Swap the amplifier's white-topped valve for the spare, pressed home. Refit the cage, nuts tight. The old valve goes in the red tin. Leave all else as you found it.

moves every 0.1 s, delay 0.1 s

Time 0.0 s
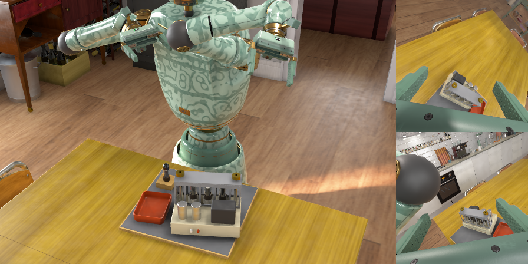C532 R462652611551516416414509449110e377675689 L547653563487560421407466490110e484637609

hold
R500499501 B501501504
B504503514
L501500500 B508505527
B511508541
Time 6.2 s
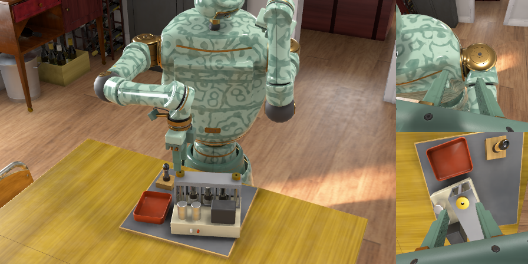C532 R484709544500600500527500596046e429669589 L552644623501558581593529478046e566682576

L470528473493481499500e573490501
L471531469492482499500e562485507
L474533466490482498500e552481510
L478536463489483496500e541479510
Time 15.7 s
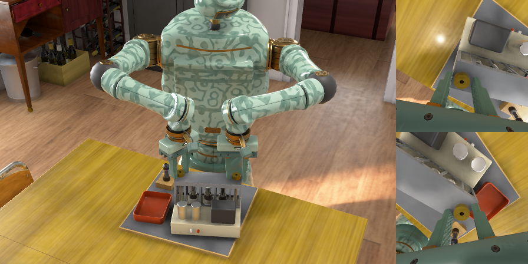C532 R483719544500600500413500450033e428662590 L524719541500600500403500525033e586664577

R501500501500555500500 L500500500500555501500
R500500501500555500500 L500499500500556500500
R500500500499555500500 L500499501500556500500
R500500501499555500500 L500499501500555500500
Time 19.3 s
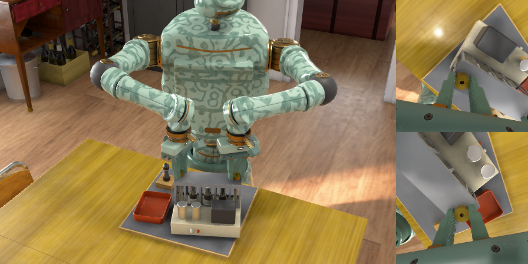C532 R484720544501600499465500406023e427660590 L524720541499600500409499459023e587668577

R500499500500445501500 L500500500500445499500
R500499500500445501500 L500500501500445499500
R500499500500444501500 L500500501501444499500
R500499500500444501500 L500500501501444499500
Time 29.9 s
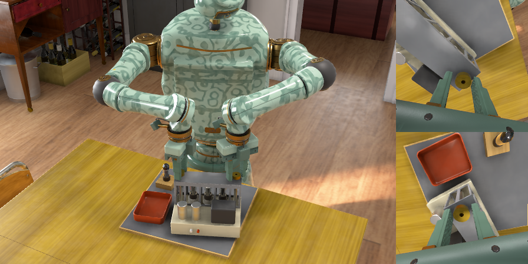C532 R484719544500600499535500594031e428674589 L524719541500600500591500541023e585655578

hold
hold
R500499501501498500500 L500499499499497501500
R500499501501484500500 L500499500499483500500
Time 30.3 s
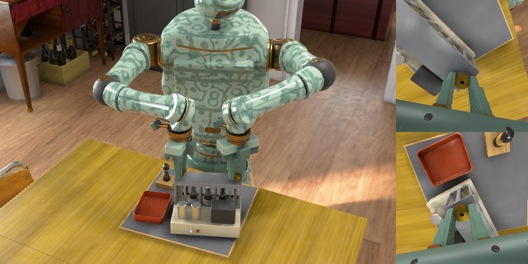C532 R484719544500600500534500594023e428673589 L524719541500600500591500542023e585655578

R500499501500468500500e500497500 L499499500499468500500
R499499501500456500500 L499499499499456501500
R499499500501448500500 L499499499499448500500e501510498
R500499500501445500500 L499499499499444500500
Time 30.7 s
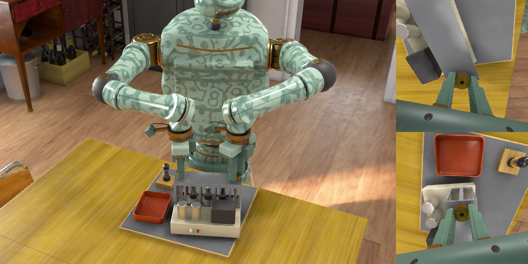C532 R484719544500600500473501596023e427671590 L524719541500600500550499587023e585657578

R500499500500445500500 L499499500499444500500
R499499500500445501500 L499499500499445500500
R500499500500445500500 L499499500499444500500
R500499499500445500500 L499499500499444500500
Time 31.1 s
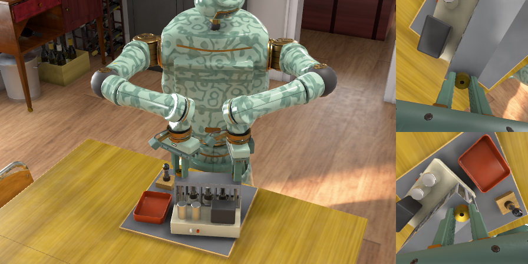C532 R484719545501600500411501545023e427666590 L524719541500600500469500595023e586660577

R500499499500445501500 L499499499499444500500
R500499499500444500500 L499499499499444500500
R500499499500444500500 L499500499499445500500
R501499499500444500500 L499500500499444499500
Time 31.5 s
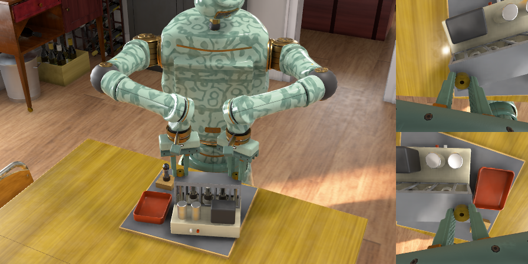C532 R484719545500600500407500464023e427662590 L524719541500600500409500541023e587663577

R501499499500445500500 L499500500500444499500
R501499499500445500500 L499500500500444500500
R501499499500445500500 L499500500500444499500
R501499500500444500500 L499500500500444499500
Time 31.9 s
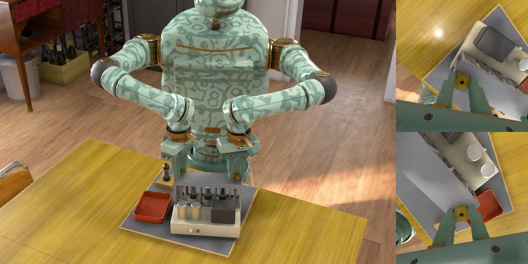C532 R483719544500600500464500407023e428659591 L524719541500600500409500459023e587666577

R502499500500444500500 L499500500500444500500
R502499500500445500500 L500500500500444500500
R502499500500445500500e502498500 L500500500500445500500e498513499
R502499501500444500500 L499500500500444500500
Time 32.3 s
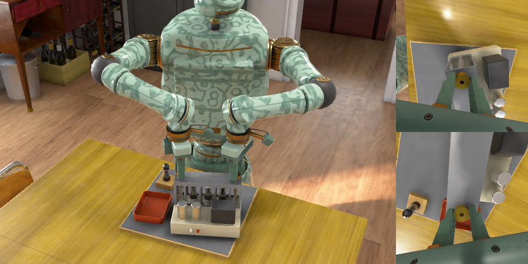C532 R483719544500600500545500411023e428657591 L524719541500600499468500405023e587671577

R501499501500445500500 L499500500500445500500
R501499501501452500500 L499500500500451500500
R501498501501461500500 L500500500500460500500
R501497501500477500500 L500498500500476500500
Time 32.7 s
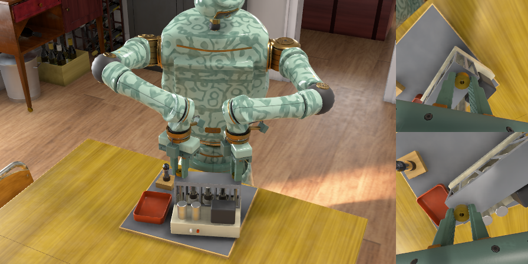C532 R484719544500600500593500463023e429655591 L524719541500600500539500408023e586675577

R501495501500492500500 L500496501
hold
hold
R500499501500500500500
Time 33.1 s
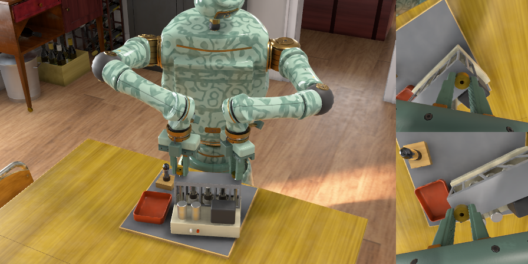C532 R484718544500600500595500470023e429654591 L523718541500600500546500411023e586675576

hold
R500498501 L500497501
R500492501500504500500 L500490501500501500500
R501486502500508500500 L501483504500503500500
R501486510500512500500 L505487517500506500500
R502490520500515500500 L509496532500508500500
